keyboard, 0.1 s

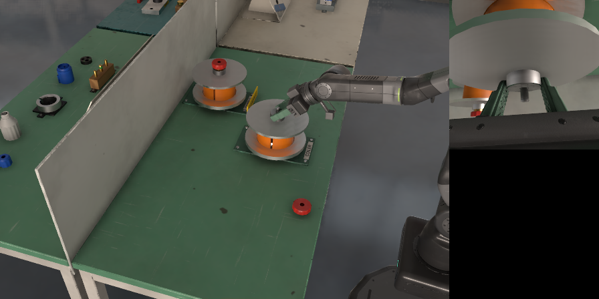R 165 897 1213, -67 69 25, -35 0 -94, 47. Base. Camera 1033, 0 66 76, 100 0 0

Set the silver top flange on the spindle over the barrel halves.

> z21
